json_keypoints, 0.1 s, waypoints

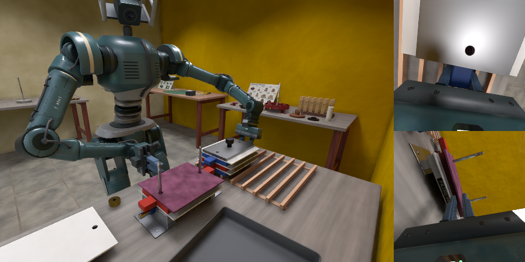R 370 -145 81, 100 -9 -1, 0 -3 100, 14. L 485 258 39, -3 -26 -96, -99 11 0, 32. Base. Camera 828 -519 406, -59 74 -31, 78 63 2
{"right": {"points": [250.5, -134.3, 81.7, 370.0, -144.3, 63.8, 370.1, -145.2, 97.9]}, "left": {"points": [488.5, 289.4, 154.9, 459.3, 260.5, 39.2, 511.0, 254.9, 39.3]}, "base": [0.0, 0.0, 0.000]}

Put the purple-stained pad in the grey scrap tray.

{"right": {"points": [271.5, -134.7, 81.7, 391.0, -144.6, 63.6, 391.2, -145.6, 97.7]}, "left": {"points": [487.8, 289.4, 153.0, 475.0, 258.6, 37.2, 495.2, 256.8, 37.3]}, "base": [0.5, -0.5, 0.000]}
